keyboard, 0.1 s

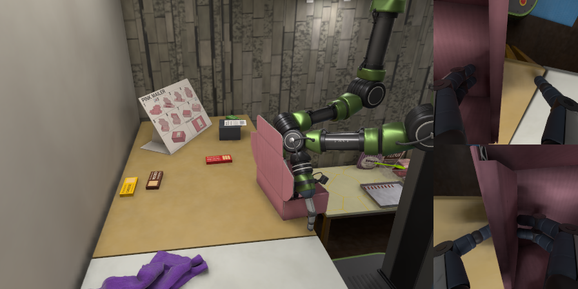R 214 628 989, 1 99 -17, 23 -17 -96, 30, tips 0 -23 128, 12 24 130, -12 23 130. L 249 622 756, 1 100 -3, 22 -3 -97, 100, tips 0 59 145, 12 -58 146, -12 -59 146. Base. Camera 643, -2 43 90, 100 4 0

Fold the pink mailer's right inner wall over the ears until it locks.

R> f1 s1 x18 thumb 0 1 0 index 0 -1 0 middle 0 -1 -1
